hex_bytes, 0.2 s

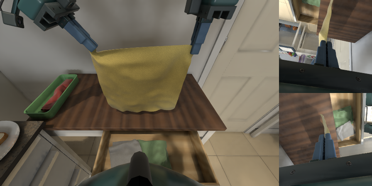R 148 109 299, 0 100 -1, 0 -1 -100, 2. L -126 100 298, 59 81 1, 0 -1 100, 2. Base. Head 0 42. Camera 1281, 0 67 74, 100 0 0

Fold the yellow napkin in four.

7FC900817800800800F948066FF82180080D800F95800800800800800
